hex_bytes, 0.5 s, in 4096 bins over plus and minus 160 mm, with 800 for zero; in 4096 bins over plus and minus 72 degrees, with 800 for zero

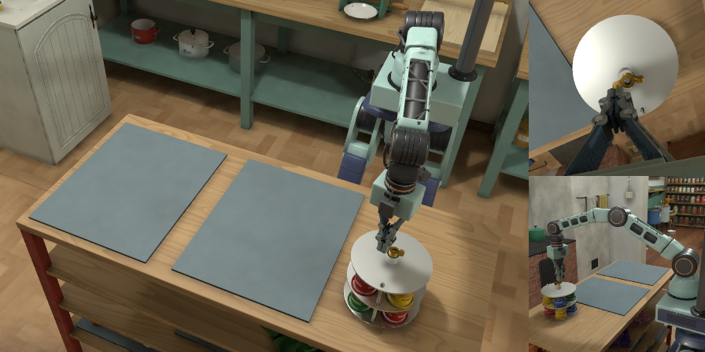R 301 992 853, -1 100 -2, 81 -1 -58, 0. Base. Camera 1999, 2 68 73, 100 -3 0

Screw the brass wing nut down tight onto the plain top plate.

7889058057F780280594A800800800
